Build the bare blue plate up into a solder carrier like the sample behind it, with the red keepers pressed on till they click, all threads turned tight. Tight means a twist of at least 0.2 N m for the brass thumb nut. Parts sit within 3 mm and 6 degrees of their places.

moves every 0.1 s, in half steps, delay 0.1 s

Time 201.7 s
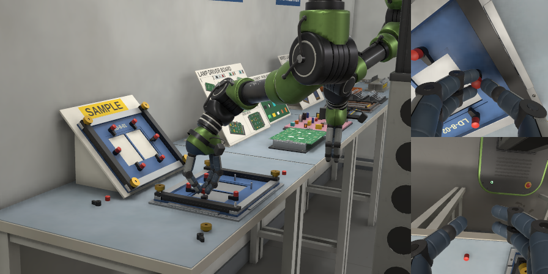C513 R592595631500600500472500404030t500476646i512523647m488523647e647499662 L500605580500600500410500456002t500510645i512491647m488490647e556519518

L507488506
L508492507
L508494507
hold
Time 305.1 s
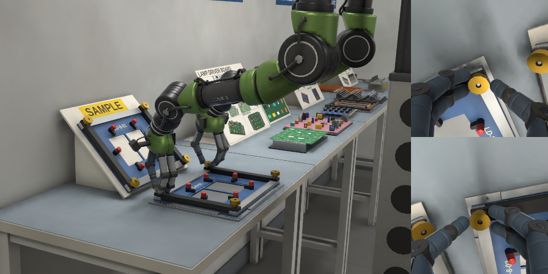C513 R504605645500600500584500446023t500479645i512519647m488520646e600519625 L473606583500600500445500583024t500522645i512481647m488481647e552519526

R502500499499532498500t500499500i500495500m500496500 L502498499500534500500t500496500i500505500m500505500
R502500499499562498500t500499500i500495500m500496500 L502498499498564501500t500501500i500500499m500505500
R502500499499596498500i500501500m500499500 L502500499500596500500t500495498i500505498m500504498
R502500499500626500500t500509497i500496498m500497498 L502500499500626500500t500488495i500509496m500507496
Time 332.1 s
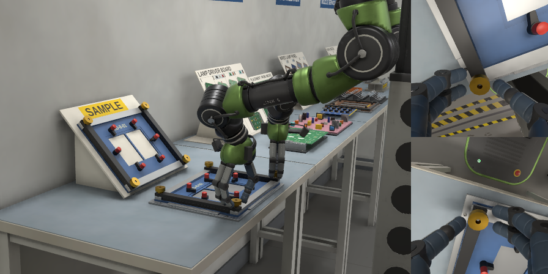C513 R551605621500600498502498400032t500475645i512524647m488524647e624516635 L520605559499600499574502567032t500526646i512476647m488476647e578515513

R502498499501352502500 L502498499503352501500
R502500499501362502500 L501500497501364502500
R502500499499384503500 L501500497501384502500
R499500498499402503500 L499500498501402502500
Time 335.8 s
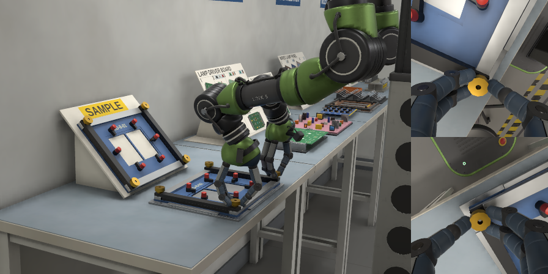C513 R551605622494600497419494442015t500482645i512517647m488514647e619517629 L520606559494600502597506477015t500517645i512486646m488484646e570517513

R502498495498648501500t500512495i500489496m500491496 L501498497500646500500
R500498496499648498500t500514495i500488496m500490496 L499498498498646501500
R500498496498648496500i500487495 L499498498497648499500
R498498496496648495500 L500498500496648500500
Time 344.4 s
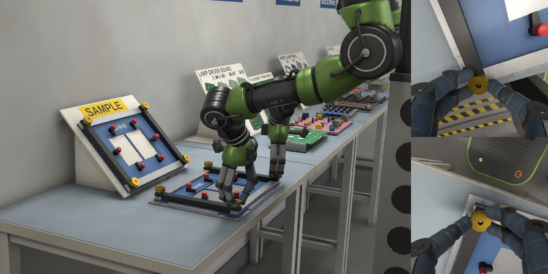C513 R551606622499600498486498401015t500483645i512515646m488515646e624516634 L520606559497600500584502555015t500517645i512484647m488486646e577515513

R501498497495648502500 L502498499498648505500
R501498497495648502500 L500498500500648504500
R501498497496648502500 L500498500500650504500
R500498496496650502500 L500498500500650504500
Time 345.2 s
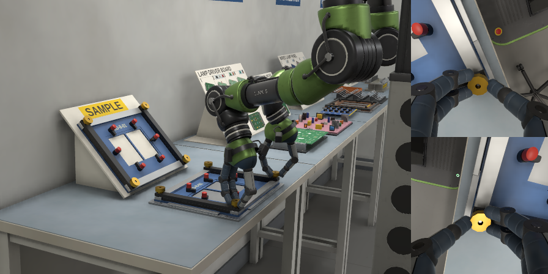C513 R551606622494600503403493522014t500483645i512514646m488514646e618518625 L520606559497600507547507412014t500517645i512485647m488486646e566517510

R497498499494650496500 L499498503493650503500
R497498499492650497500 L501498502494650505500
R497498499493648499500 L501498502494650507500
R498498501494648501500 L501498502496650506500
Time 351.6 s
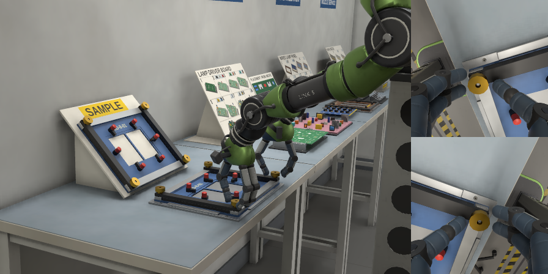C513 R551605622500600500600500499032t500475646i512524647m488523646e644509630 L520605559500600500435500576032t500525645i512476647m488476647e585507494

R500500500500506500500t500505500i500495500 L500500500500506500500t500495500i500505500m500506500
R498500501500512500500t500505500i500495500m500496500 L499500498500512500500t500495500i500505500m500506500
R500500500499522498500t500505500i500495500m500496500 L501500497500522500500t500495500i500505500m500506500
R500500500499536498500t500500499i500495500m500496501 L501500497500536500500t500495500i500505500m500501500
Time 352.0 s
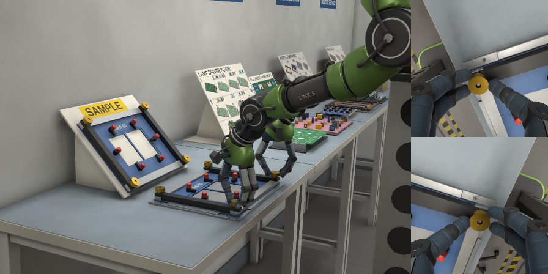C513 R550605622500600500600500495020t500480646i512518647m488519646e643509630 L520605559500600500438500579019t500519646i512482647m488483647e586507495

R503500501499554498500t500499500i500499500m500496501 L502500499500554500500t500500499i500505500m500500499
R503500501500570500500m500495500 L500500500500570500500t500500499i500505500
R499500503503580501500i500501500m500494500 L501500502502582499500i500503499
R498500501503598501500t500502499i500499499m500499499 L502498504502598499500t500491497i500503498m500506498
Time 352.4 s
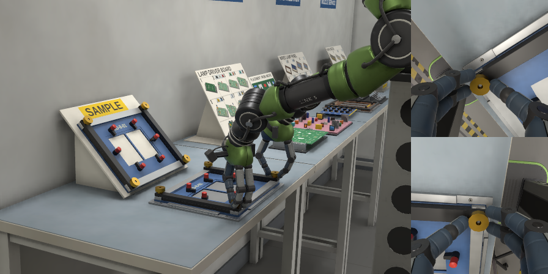C513 R551605622501600499594499466020t500478646i512516647m488515647e641510635 L520605559500600499464501593019t500521646i512487647m488483647e589508501

R496498500501618502500t500508497i500494498m500495498 L502498504502618499500t500485495i500507497m500510497
R496498500501634502500t500513495i500490497m500489496 L501498502502634499500t500488497i500505498m500507498
R496498500500644500500t500516494i500489496m500485494 L501498502502644499500t500489496i500507497m500508497
R497498499499648498500t500514495m500484494 L502498499499648498500t500489496i500509497m500509497
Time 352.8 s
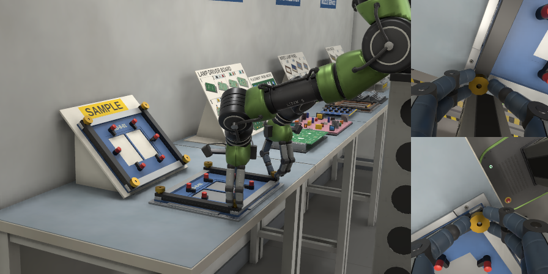C513 R551606622500600499554499416016t500482645i512513646m488516648e633512639 L520606559499600499528501596016t500518645i512486647m488484646e587511510

R499498498497650497500m500483493 L502498499498648501500t500488496m500510497
R500498500495650498500i500490496 L502498499496648502500t500487495i500510496
R500498500496648500500 L501500497495648504500t500486495i500510496m500511496
R500498500494648501500 L501500497496648506500t500485494i500511495m500512495
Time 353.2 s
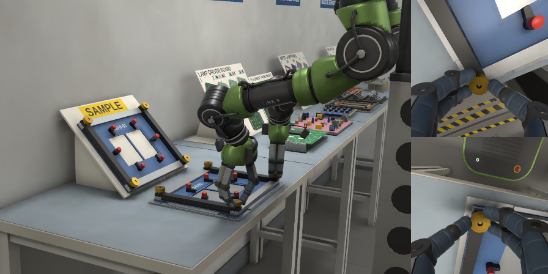C513 R551606622498600497474496404015t500483645i512513646m488516647e624516633 L520606559497600500590503543015t500518645i512487647m488485647e576515513

R500498500494648501500 L501498497498648505500t500484494
R500498500495648502500 L501498497500646504500
R500498500496650502500 L500498496499646503500
R500498500498650501500 L498498496499648503500
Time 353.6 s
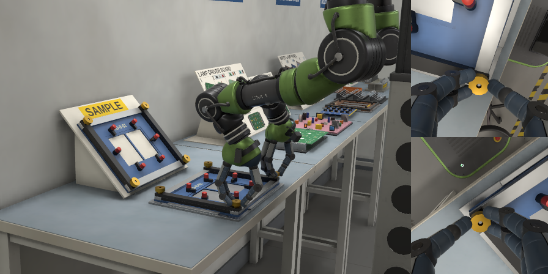C513 R551606622494600497412493454014t500483645i512513646m488515647e618518628 L520606559494600503593507463015t500518645i512486647m488485646e569517513

R500498500499650498500 L497498497498648501500
R500498500498650496500 L497498499496648502500
R500498500496650495500 L496498500496648500500
R500498500494650496500 L496498500494648501500t500486495i500513495m500513496
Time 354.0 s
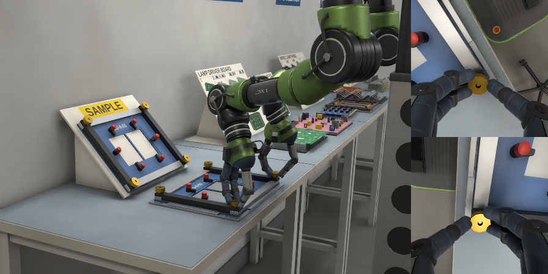C513 R551606621494600503406493534014t500482645i512513646m488515647e618518625 L520606559498600506536506407015t500517645i512486647m488484646e565517510

R501498502492650497500 L496498502493648503500
R501498502492650497500 L498498501494650505500
R501498502490650498500 L500498500494650505500
R501498502491650500500 L500500500495650504500
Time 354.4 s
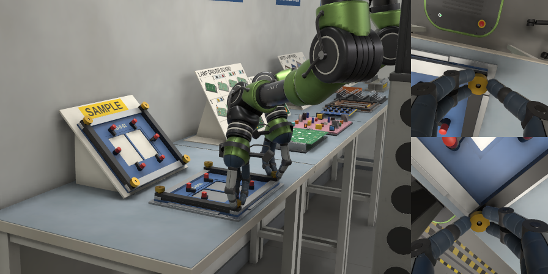C513 R550606622499600503461497592014t500482645i512512646m488514647e622517622 L520606559502600503455503411015t500517645i512486647m488484647e564516504

R502498499495650502500 L501500502498648505500
R502498499497650503500 L501500502500648504500
R502498499499650503500 L503498501502648504500
R500498500499638503500 L503498501501636502500
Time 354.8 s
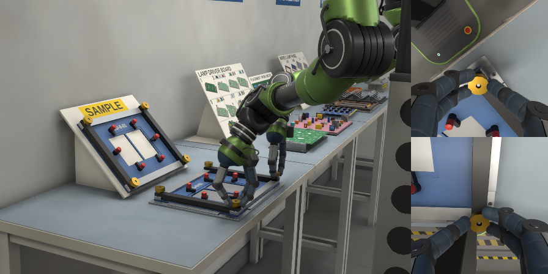C513 R551606622502600501542498591014t500481645i512512645m488514647e631514617 L519606559501600500404501473015t500517645i512486647m488485647e565512494

R500498500500618504500 L502500499501616502500
R500498500500600504500 L502500499503598501500
R500498500500588504500 L503500501503586501500
R498498501500576504500 L502500499503572501500
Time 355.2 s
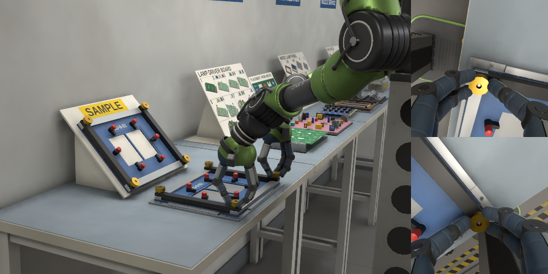C513 R551606622503600501589497546014t500481645i512511645m488514647e640510619 L520606559501600499408502538015t500518645i512487646m488485647e573509489

R497498499500564504500 L500500500503560503500
R497498499500542504500 L500498500503538501500
R497498499500522504500 L500498500503520501500
hold
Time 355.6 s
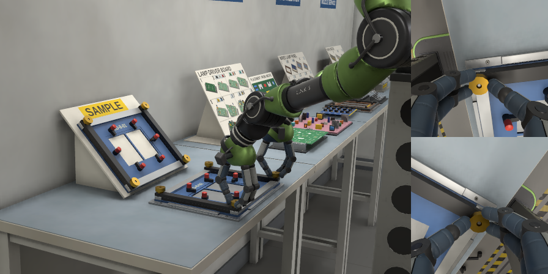C513 R551606622501600500599499515014t500481645i512511645m488514647e643509626 L520606559500600499424501565015t500518646i512487646m488485647e581507491

L500500500t500488495i500509496m500511495
Lt500490497i500508497m500509496
hold
Rt500506498i500496498m500493497 Lt500495498i500504498m500505498
Rt500499500i500499500m500499500 L500500500500498500500t500499500i500501500m500500501
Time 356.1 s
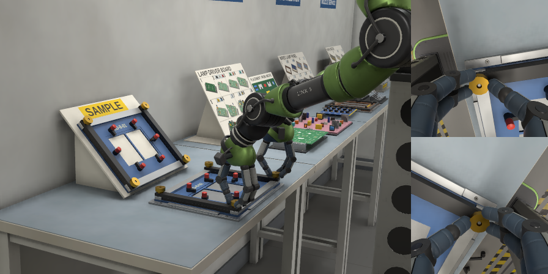C513 R551606622501600500599499513014t500481645i512511645m488514647e644509626 L520606559500600500425500566015t500518646i512487646m488485646e583507492

R497498499500490500500t500498500i500501500m500501500 L500498500500488500500t500501500i500499500m500499500
R497496499500472500500t500497500i500502500m500502500 L501498502500472500500t500502500i500497500m500498500
R499496498500452500500t500497500i500504500m500503500 L500498500499452498500t500503500i500496500m500497500
R499496498500434500500t500494500i500509500m500508499 L500498500500436500500t500507499i500490500m500492500
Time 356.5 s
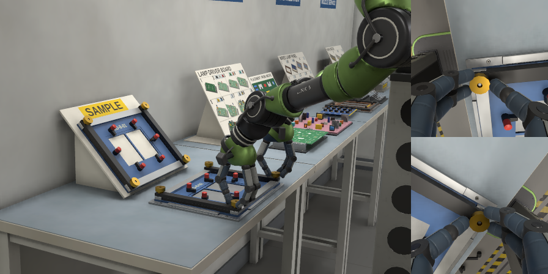C513 R551606622501600500598499521020t500479645i512514646m488517647e644509625 L520605559500600500420501560020t500521646i512484647m488483647e581507491

R498496496498422501500t500497500i500509500m500508499 L498498501500422500500t500507499m500493500
R497496497498414501500i500507501m500505500 L496496502501414502500t500503500i500494500
R497498497499394503500 L497496503501394502500t500499500
R497498497499374503500 L497498503499374503500t500498500
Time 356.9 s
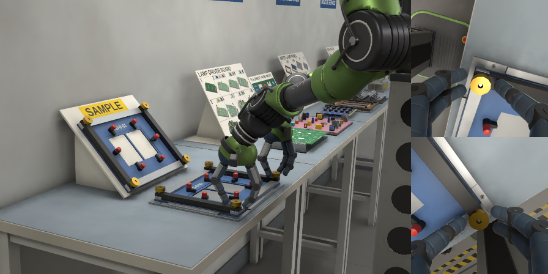C513 R551605621501600501580499560031t500475645i512523646m488524647e641510619 L520605559501600500402501521034t500527646i512476647m488476647e573508488

R499500498498356501500 L497498503498356501500
R499498498499348498500 L499498503500348500500
R500498500501344497500 L500498500501344497500
R503498501504344498500 L502500499502344495500
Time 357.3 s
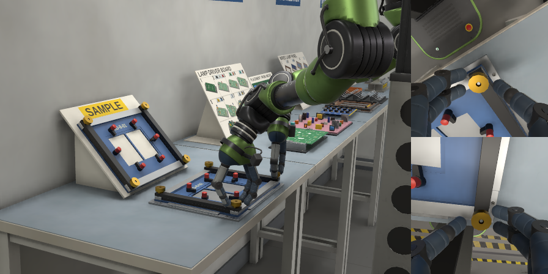C513 R551605621499600502514498599032t500475645i512524647m488524647e631514617 L520605559500600502416501446032t500525645i512476647m488476647e565513494

R503500501506344499500 L504500498504344494500
R504500500507346501500 L504500498504346494500
R503500501505346502500 L504498498505346496500
R503498501505346502500 L504498498505346498500
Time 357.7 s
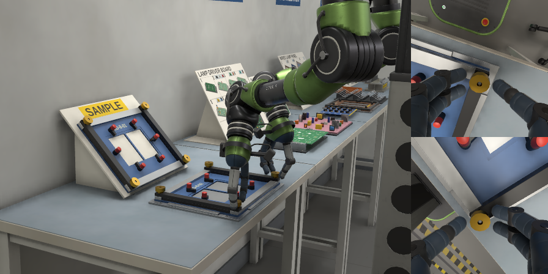C513 R551605621496600503433495574032t500475645i512524647m488524647e622517622 L520605559500600505488505401032t500525645i512476647m488476647e564516505

R503498501503346501500 L504498500504344498500
R503498501503344501500 L504500500502344499500
R503500501502344499500 L503500501499346498500
R503500501503344497500 L503498501498346496500
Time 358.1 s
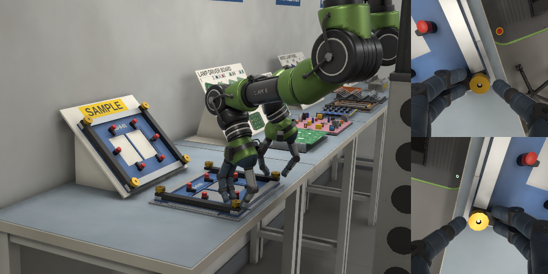C513 R551605621492600499400492497032t500475645i512524647m488524647e618518626 L520605559495600506568508427032t500525645i512476647m488476647e566517510

R502500499504346494500 L501498502499346494500
R500498500506346493500 L501498502499346492500
R500498500506346495500 L500498500500346491500
R500498500507346497500 L502498499503346492500
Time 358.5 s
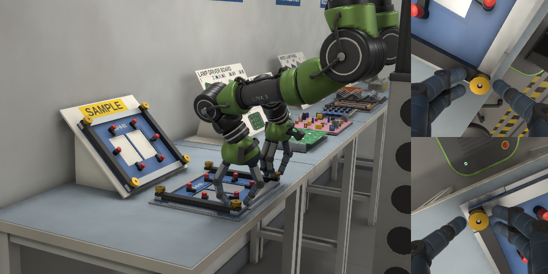C513 R551605621497600496438495421032t500475645i512524647m488524647e619517629 L520605560495600500600505504032t500525645i512476647m488476647e570517513

R502498499508346499500 L502498499504344494500
R502500499507344501500 L502500499505344496500
R502500499505344502500 L502500499504344498500
R502500499503348501500 L502502499504348498500
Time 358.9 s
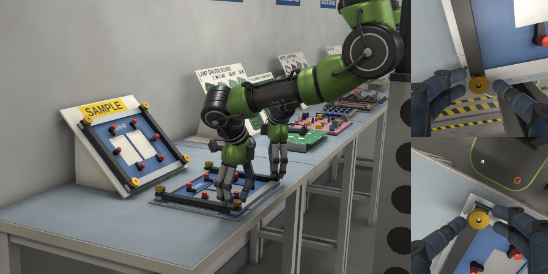C513 R551605621501600499520499402032t500475645i512524647m488524647e625516635 L520605560500600499561501579032t500525645i512476647m488476647e579514513

R502500499501374502500 L502500499503374501500
R502500499499406503500 L500502500503406501500
R500502500500444504500 L499500498501444502500
hold
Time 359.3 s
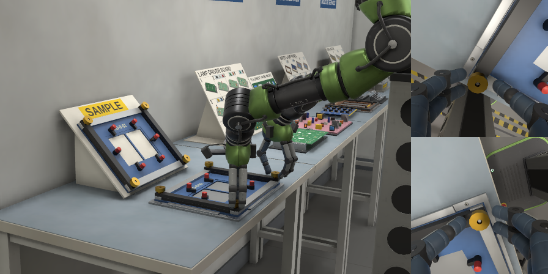C513 R551605622501600500578499437032t500475645i512524647m488524647e635512639 L520605560501600500497500600032t500525645i512476647m488476647e588510509

L499500498501490502500
hold
L500500500
R500500500500500500500
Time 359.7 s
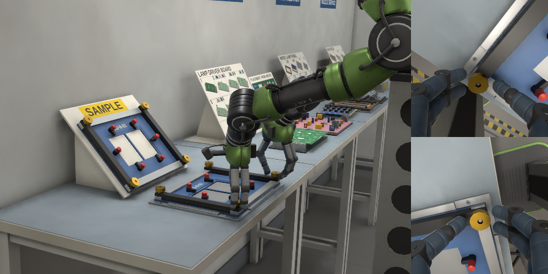C513 R551606622500600500582500443032t500475645i512524647m488524647e637511639 L520605560500600500489500599032t500525645i512476647m488476647e589509507

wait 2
Rt500504500i500495500m500494500 L500500500500502500500t500495500i500506500m500505500
R499498498499504498500 L500500500500504500500
R499498498500508500500t500504501i500495500m500494500 L500500500500508500500t500495500m500505500
R500498500500512500500t500504501i500495500m500494500 L500500500500512500500t500495500i500506500m500505500
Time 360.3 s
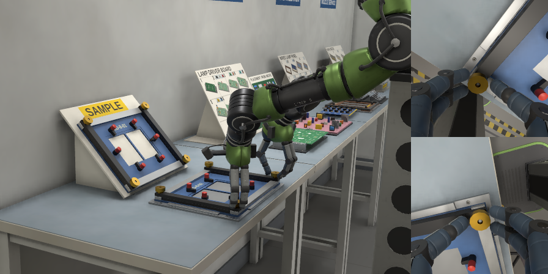C513 R551605621500600500582500442024t500478645i512520647m488520647e637511639 L520605560500600500491500600024t500521645i512480647m488479647e589509507

R502500499500524500500t500505500i500495500m500494500 L500500500500524500500t500495500i500506500m500505500
R502500499500540500500t500506500i500495500m500494500 L500500500500540500500t500495500i500506500m500505500
R502500499499578498500t500501500i500499500m500494500 L500500500498578501500t500497499i500503499m500503499
R502500499499614498500t500508497i500495498m500495498 L500500500498614501500t500490495i500508496m500508496
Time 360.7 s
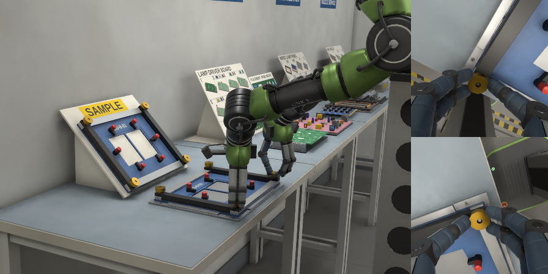C513 R551605621500600500572500430017t500481646i512516647m488514647e635512639 L520605560500600500506500600018t500518646i512484648m488483647e588510509

R500500500497642499500t500516493i500490495m500491495 L500500500498642501500t500483492i500514494m500513494
R501500502497652499500t500522490i500486494m500487493 L500500500498654501500t500482491i500515493m500514494
R503500501497656497500 L502498499496658502500t500483492i500515494m500514495
R502498499495658498500t500519492i500486495 L502498499495658504500t500483493
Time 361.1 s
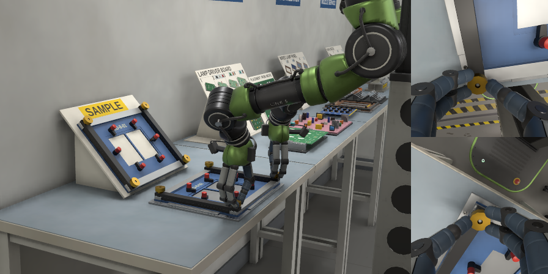C513 R551606622499600498503498400014t500483645i512515646m488513646e626515636 L520606560498600499574502568014t500516644i512485646m488484646e580514513

R504498498494658501500m500486495 L502498499495658504500
R504498498495658502500 L502498499498658505500
R504498498496658502500 L502498499500660504500
R501498497496658502500 L502498499501660502500
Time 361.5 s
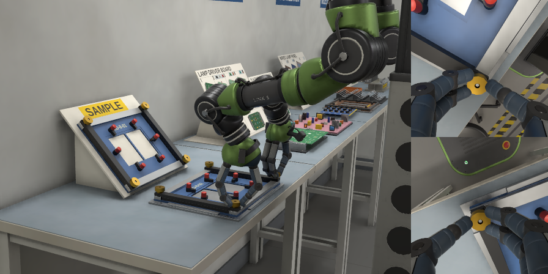C513 R551606622495600497425494435014t500483645i512515646m488513647e619517630 L520606559494600501599506486014t500516644i512485646m488484646e571516513

R500498496498660501500 L500498500498660501500
R500498496497654499500 L500498500497654499500
R498498496499632498500 L501498502497632499500
R499498498497606497500 L502498504497606499500
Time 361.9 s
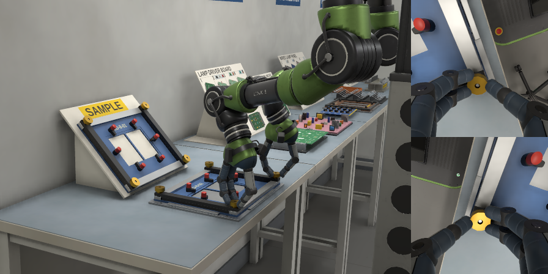C513 R551606621494600502401493516014t500483645i512515646m488513647e618518626 L520606559497600506553507415014t500516644i512485646m488484646e566517511

R499498498497586499500 L502498504497588499500
R498498496497576499500 L502498504498578501500
R497498497497572499500 L500498504498574501500
R497498497497572499500 L500498504496574502500
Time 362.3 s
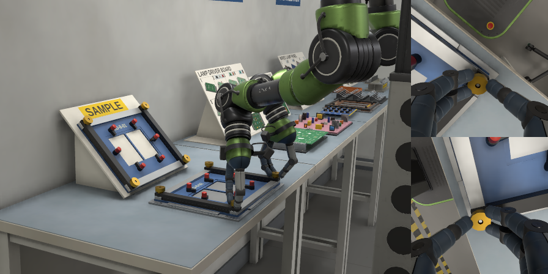C513 R551606621497600504421495561014t500483645i512515646m488514647e619518624 L520606559500600505506505400015t500516644i512485646m488484646e564517509

R497498499496572500500i500485494m500485493 L502498504496574502500
R497498499496570500500 L502498504497572503500
R497498499496558502500 L502498504499560503500
R497498499498542501500 L502498504501544502500
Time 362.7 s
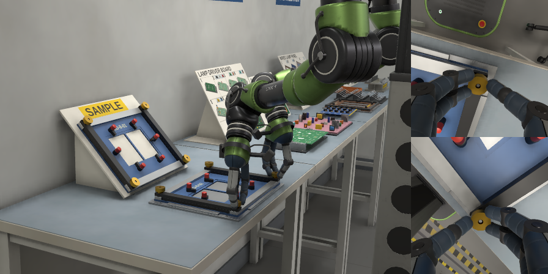C513 R551606621500600503450498587014t500483645i512515646m488514647e621517622 L520606559501600502468502405015t500517645i512485646m488484646e564516506

R497498499498532501500 L500498504501534502500i500512495
R497498499498526501500 L498498505501528502500i500508497m500515494
R498498501498526501500 L498498505501526502500
R500498500498524501500 L498498505501526502500
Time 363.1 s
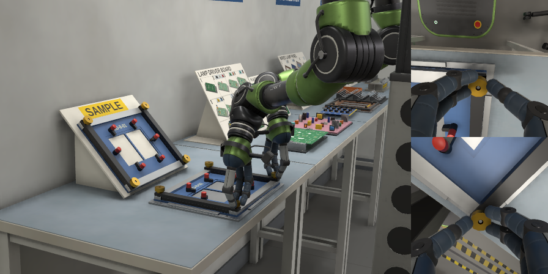C513 R551606621500600502467498594014t500483645i512515646m488514647e623517621 L520606558501600501451502413013t500517645i512489645m488484646e564516503

R500498500500524500500 L501498506501526502500
R500498500500524500500 L501498506501526502500
R500498500500524500500 L501498506501526502500
R500498500498524501500 L501498506500526500500
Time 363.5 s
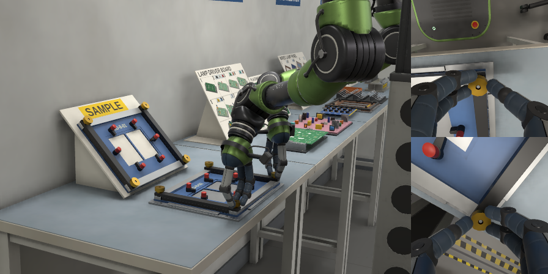C513 R551606621501600502480498598014t500483645i512515646m488514647e624516620 L520606559501600501439501421014t500517645i512488645m488484646e564515501

R500498500498526501500 L502498504500526500500
R500498500498526501500 L502498504501526502500
R500498500498526501500 L502500504501526502500
R500498500500524500500 L502500504501526502500
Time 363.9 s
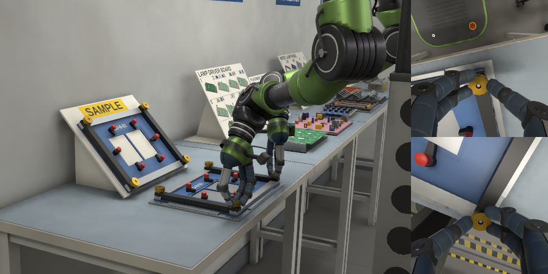C513 R551606621501600501493499600014t500483645i512515646m488515647e626516619 L520606559501600500429501430014t500517645i512487646m488485646e564515500

R500498500500524500500 L501500502501524502500
R500498500500524500500 L503498501501524502500
R500498500498526501500t500517493m500483493 L503498501501526502500t500482492i500512496m500512495
R500498500498526501500 L503500501500526500500
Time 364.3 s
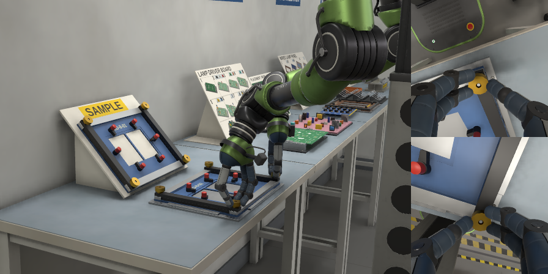C513 R551606621501600501506499600014t500483645i512515646m488515647e627515618 L519606559500600500421500439014t500517645i512486646m488486646e564514498

R500498500498526501500 L503500501500526500500
R502498499500526500500 L503500501500526500500
R502498499500526500500 L503500501503526501500
R502498499501524502500 L503500501503526501500
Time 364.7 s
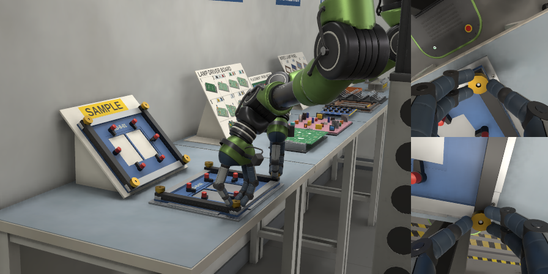C513 R551606621501600500520500598014t500483645i512514646m488515647e629515617 L519606559501600499413500450014t500517645i512485646m488486646e564514496

R500498500501524502500 L503498501503526501500
R502500499500494500500 L502500499500494500500
hold
hold
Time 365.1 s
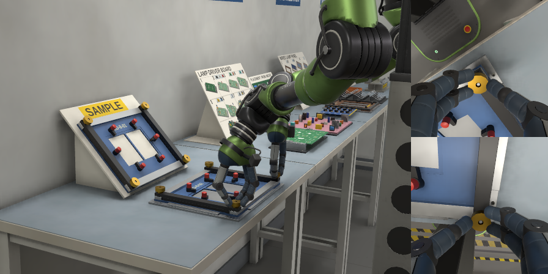C513 R551606621500600500525500597014t500483645i512514646m488515647e631514617 L519606559501600500411500455014t500517645i512485646m488486646e565513495

hold
hold
L502500499501522502500t500476488i500518492m500516493
L503500501501544502500t500475487i500519491m500517492
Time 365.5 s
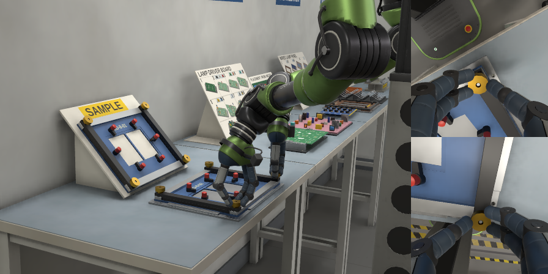C513 R551606621501600500521500598014t500483645i512514646m488515647e630514617 L519606559501600499412500452014t500517645i512485646m488486646e564513496

L503498501501564502500
L502498499501568502500i500520491
L502498499501558502500
R502500499500500500500 L502500499500486500500
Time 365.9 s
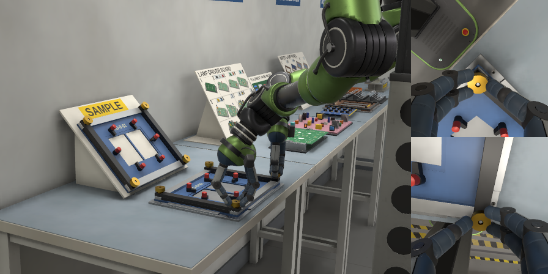C513 R551606621501600500521500598014t500483645i512514646m488515647e630514617 L519606559500600500402500481014t500516644i512484646m488486646e566512492

hold
L502500499500468500500
hold
hold
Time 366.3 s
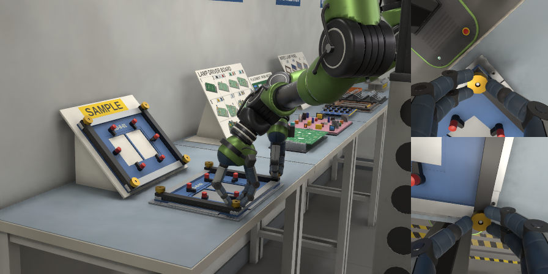C513 R551606621501600500521500598014t500483645i512514646m488515647e630514617 L519606559500600499404500471013t500516644i512484646m488486646e565512493

R502500499500514500500 L502498499500514500500
R500500500500528500500 L503498501500528500500
R500500500500538500500 L503498501500538500500
R502500499500542500500i500487494m500482492 L503500501500542500500
